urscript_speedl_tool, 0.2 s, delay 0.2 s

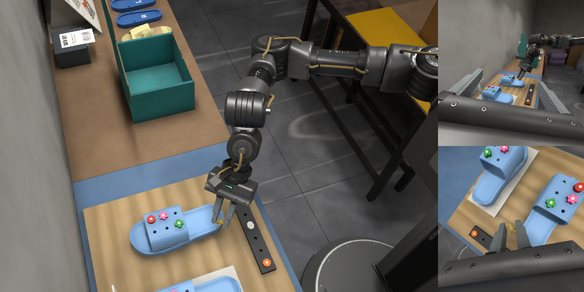R 32 900 436, -23 85 -48, -90 0 43, 19. L 246 678 137, -68 7 73, 71 31 63, 110. Camera 1878, 2 81 59, 100 -3 0

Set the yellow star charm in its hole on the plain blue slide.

speedl(in_tool([0.079, 0.206, 0.062, 0.00, 0.00, 0.00]), a=5) # right
rq_move(255) # right
speedl(in_tool([0.000, 0.000, 0.000, 0.00, 0.00, 0.00]), a=5) # left
rq_move(0) # left
